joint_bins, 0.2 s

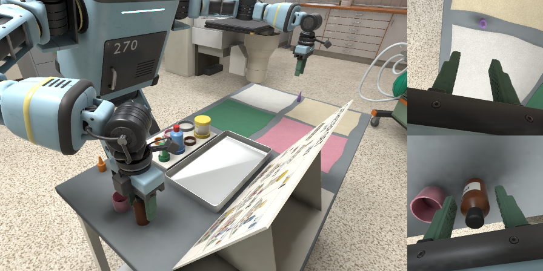R joints 97 56 -88 94 79 -78 -50, 511 -344 46, -1 0 -100, 100 -1 -1, 52. L joints 107 69 -86 70 89 -84 1, 514 576 135, 0 0 -100, -1 -100 0, 40. Torso joints 412. Base. Camera 837 -552 472, -51 67 -54, 78 62 3

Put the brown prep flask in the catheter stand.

128 128 128 128 128 128 128 116 128 128 128 128 128 128 128 93 128 128 128 128
